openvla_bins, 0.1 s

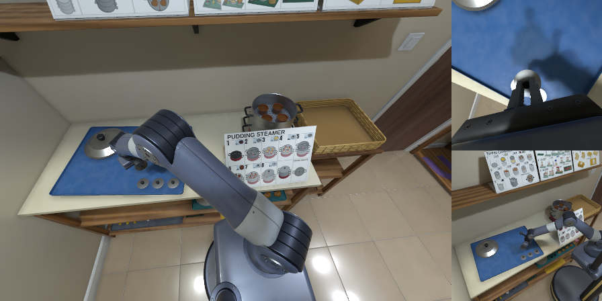R -407 62 791, -21 38 90, 72 -56 41, 14. Base. Head -6 54. Camera 1592, 0 -58 -81

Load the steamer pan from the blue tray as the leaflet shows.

145 119 129 128 131 133 0 128 128 128 128 128
